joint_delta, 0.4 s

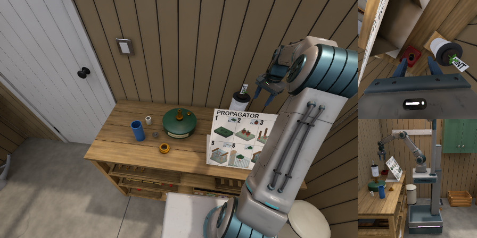R joints 24 33 6 81 -4 65 36, 603 -194 1056, 1 -1 -100, 79 61 0, 55. Torso joints 544. Base. Head 6 49. Camera 1 157 1553, 66 7 -75, 10 -100 0

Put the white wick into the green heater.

R431435532571493499505500 E500500
